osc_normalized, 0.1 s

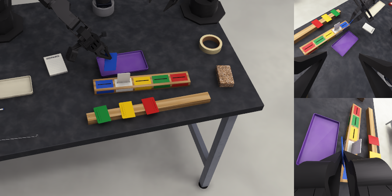R 412 -37 113, 19 60 -78, 90 21 38, 1. L 284 178 250, 35 -50 -79, -72 -68 11, 66. Camera 1540 -205 1326, -59 18 -79, 20 98 7

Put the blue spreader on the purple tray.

[-0.066, 0.066, -0.025, -0.065, -0.151, 0.067, 1.00, 0.000, 0.000, 0.000, 0.000, 0.000, 0.000, -1.00]
